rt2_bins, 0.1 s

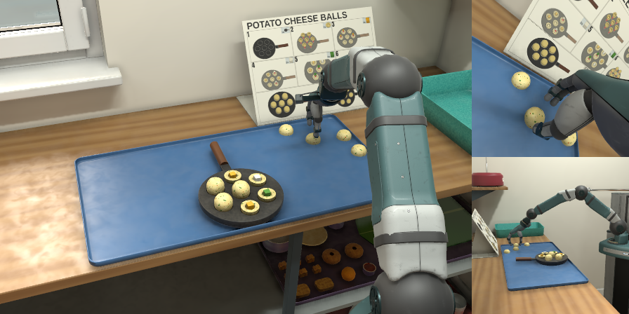R 486 -553 49, 0 0 -100, 59 -81 0, 44, tips 15 17 125, 24 76 125, 7 77 125. Base. Camera -2 562 775, 46 -68 -57, -83 -56 1

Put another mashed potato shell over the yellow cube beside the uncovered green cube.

0 128 128 120 128 128 128 127 128 125 127 128 131 128 127 131 128 128 128 128
